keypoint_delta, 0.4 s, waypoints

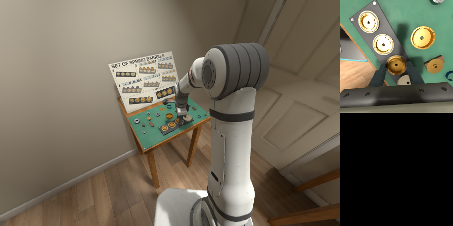R 60 562 520, 0 100 0, -12 0 99, 47. Base. Camera 595, 0 70 72, 100 0 0

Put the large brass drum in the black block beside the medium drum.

R489483509488499493512499509 B500500500
